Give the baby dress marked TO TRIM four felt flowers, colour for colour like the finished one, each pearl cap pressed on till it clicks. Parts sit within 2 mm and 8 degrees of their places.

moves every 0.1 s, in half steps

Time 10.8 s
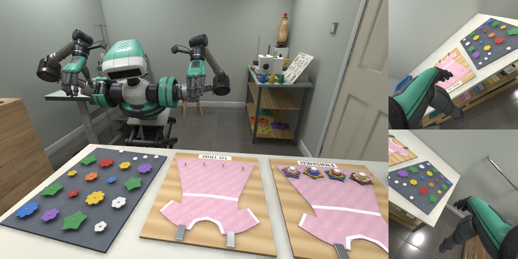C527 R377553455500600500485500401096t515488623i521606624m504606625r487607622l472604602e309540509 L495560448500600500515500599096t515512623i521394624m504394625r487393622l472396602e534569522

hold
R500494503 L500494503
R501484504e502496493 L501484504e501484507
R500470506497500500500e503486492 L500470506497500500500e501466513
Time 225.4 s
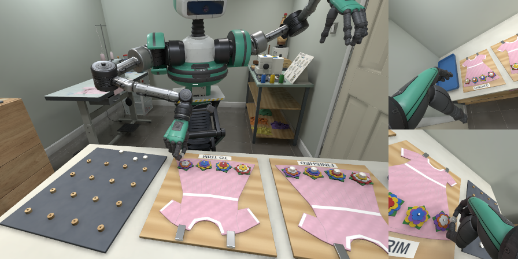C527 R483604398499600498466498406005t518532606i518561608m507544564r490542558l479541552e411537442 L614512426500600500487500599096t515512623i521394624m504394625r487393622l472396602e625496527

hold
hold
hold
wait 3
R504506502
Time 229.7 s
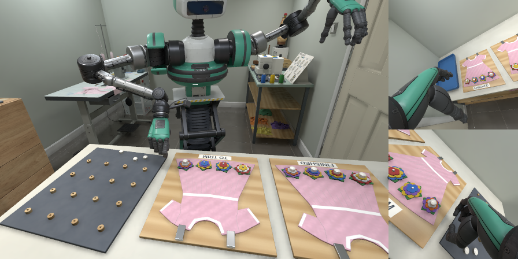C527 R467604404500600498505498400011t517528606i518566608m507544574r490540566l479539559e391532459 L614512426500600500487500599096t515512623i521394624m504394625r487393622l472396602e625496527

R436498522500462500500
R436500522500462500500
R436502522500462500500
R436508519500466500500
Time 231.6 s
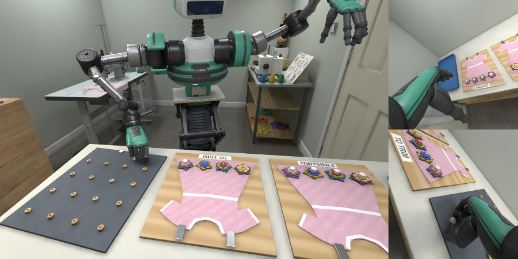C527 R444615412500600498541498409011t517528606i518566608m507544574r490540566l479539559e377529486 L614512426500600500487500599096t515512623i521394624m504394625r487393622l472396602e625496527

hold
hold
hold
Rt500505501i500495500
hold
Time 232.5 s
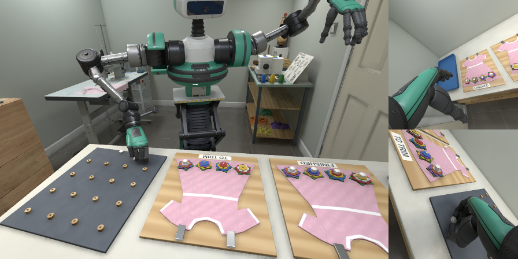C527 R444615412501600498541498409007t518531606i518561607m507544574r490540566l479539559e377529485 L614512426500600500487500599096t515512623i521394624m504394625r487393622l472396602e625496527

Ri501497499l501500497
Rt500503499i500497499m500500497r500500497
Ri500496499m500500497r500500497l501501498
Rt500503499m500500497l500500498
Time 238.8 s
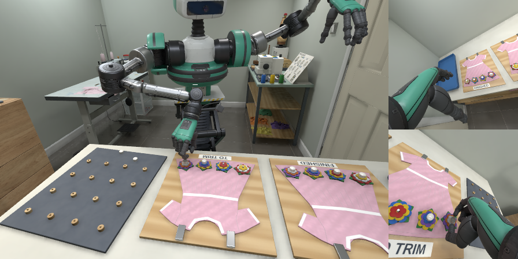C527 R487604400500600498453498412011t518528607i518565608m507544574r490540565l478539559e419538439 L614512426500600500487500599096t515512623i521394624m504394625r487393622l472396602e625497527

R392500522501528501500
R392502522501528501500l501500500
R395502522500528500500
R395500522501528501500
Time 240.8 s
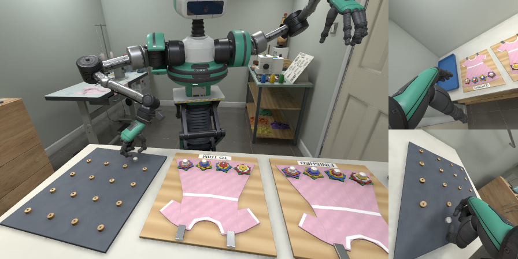C527 R435610411498600499422498438011t518528607i518565608m507544574r490540566l479539559e386534467 L614512426500600500487500599096t515512623i521394624m504394625r487393622l472396602e625496527

R497532491
R500524497
R500514500
R500506500
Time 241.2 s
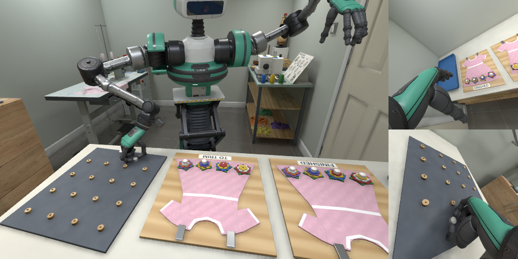C527 R435615410498600499422498438011t518528607i518565608m507544574r490540566l479539559e387536465 L614512426500600500487500599096t515512623i521394624m504394625r487393622l472396602e625496527

hold
hold
Rt500503500i500497500
Rt500505500i500495500
Ri500495500
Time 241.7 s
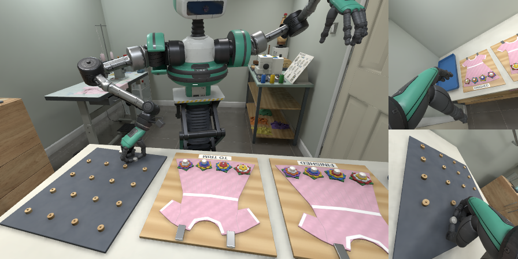C527 R435615410498600499422498438008t518530607i518563608m507544574r490540566l479539559e387536465 L614512426500600500487500599096t515512623i521394624m504394625r487393622l472396602e625496527

Ri501495500
Rt500499499i500498499
Rt500502498i500497498m500500498r500501498l500500498
Ri500497498m500500497r500500497
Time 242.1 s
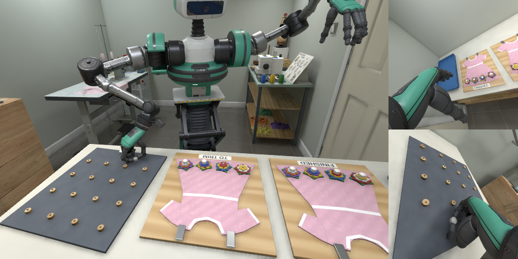C527 R435615410498600499422498438006t517531606i518560608m507544573r490540565l479539558e387536465 L614512426500600500487500599096t515512623i521394624m504394625r487393622l472396602e625496527

Rt501505498i501496498m500500497l501500497
Rm500500497r500500497
Rm500500497r500500497l501501497
Rm500500497
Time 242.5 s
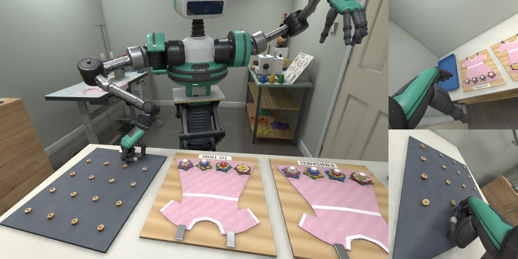C527 R435615410498600499422498438005t518532606i518561608m507544569r490540562l479539556e387536465 L614512426500600500487500599096t515512623i521394624m504394625r487393622l472396602e625496527

Rt500503499m500500497r500500497l500500498
R500488500m500500497l500501498
R500468500
R517450498500498500500m500501498r500501498
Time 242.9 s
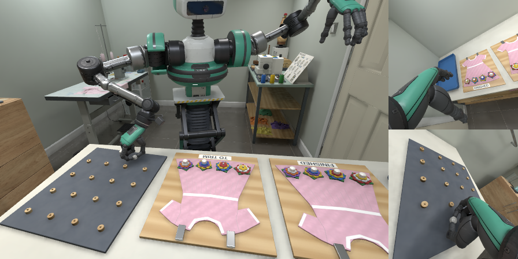C527 R435611410498600499422498438005t518532606i518561608m507544566r490540559l479541553e386535466 L614512426500600500487500599096t515512623i521394624m504394625r487393622l472396602e625496527

R546442493500492500500e514484476
R578454487500486500500
R601476482500480500500
R614496481500478500500r499502499l500500499
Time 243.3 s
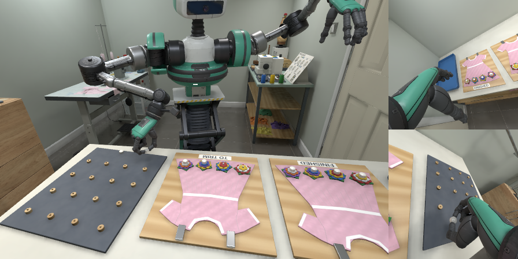C527 R452604407498600499429498430006t518532606i518561608m507545565r490541558l479541553e392534458 L614512426500600500487500599096t515512623i521394624m504394625r487393622l472396602e625496527

R617500479500478500500
R615500480500478500500
R617500481500478500500
R617500481499478499500
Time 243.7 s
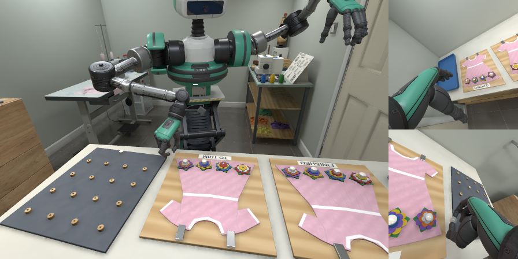C527 R472604403498600499439498421006t518532606i518561608m507545565r490543557l478541552e408538444 L614512426500600500487500599096t515512623i521394624m504394625r487393622l472396602e625496527

R617500481499478499500
R615500480499476499500
R615498480499476499500
R615498480499478499500
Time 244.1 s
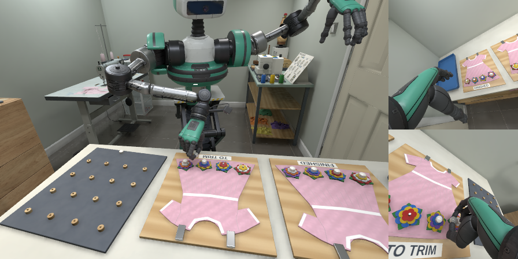C527 R499604398499600498454498411006t518532606i518561608m507545565r489543557l478541552e426539436 L614512426500600500487500599096t515512623i521394624m504394625r487393622l472396602e625496527

R614500481500478500500
R601500482500480500500
R578500487499484499500
R547500492
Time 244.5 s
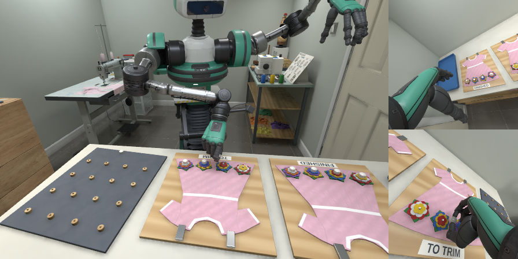C527 R516604395499600498465498406006t518532606i518561608m507545565r489543557l478541552e443540433 L615512426500600500487500599096t515512623i521394624m504394625r487393622l472396602e625496527

R519500496499496499500
hold
hold
hold
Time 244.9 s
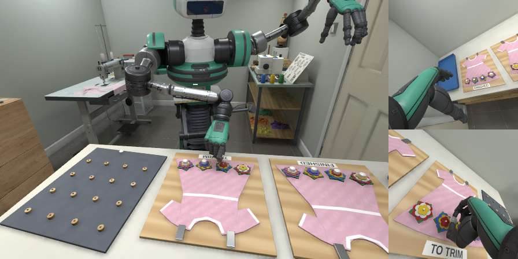C527 R519604394499600498467498406006t518532606i518561608m507545565r489543557l478541552e445540433 L614512426500600500487500599096t515512623i521394624m504394625r487393622l472396602e625496527

hold
hold
R500498500
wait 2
R506508500
R510514499
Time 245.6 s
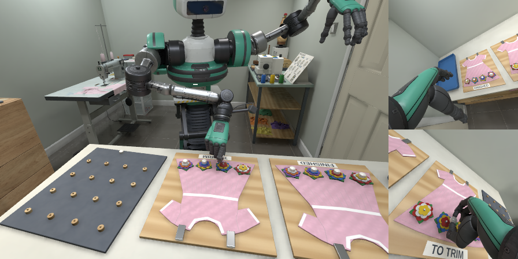C527 R520605394499600498466498406006t518532606i518561608m507545565r489543557l478541552e445540433 L614512426500600500487500599096t515512623i521394624m504394625r487393622l472396602e625496527

R513518499
R511518500
R506514500
R499510499
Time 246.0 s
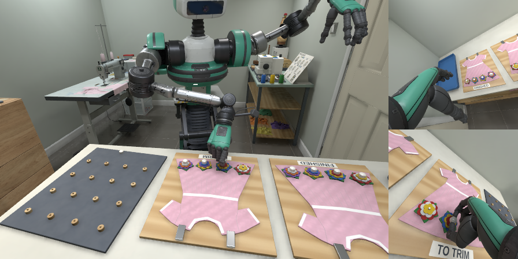C527 R521608394499600498467498406006t518532606i518561608m507545565r489543557l478541552e448542433 L615512426500600500487500599096t515512623i521394624m504394625r487393622l472396602e625496527

R494506497
R494506497
R497506497
R500506500
